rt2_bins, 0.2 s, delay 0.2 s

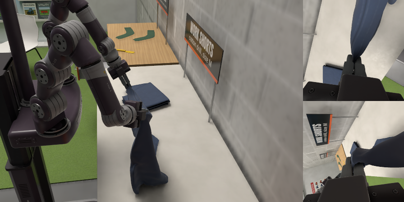R 414 -207 1218, 53 70 -48, -16 -47 -87, 7. L 375 89 1173, 41 -9 -91, -90 -22 -39, 7. Base. Camera 289 -1103 1857, 14 83 -54, 99 -16 2

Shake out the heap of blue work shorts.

0 136 135 153 133 130 120 249 143 139 159 133 113 122 234 128 128 128
